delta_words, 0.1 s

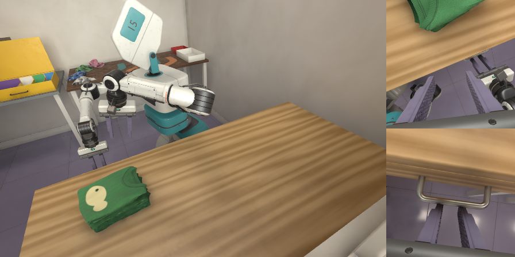R -520 742 658, 9 95 -29, -90 -5 -44, 29. L -340 479 640, -23 97 8, -94 -20 -26, 61. Base. Camera 1450, -3 59 81, 100 6 0

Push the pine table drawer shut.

R left 7 up 4 away 13 tipaway 0 open 7 L right 0 B500500500
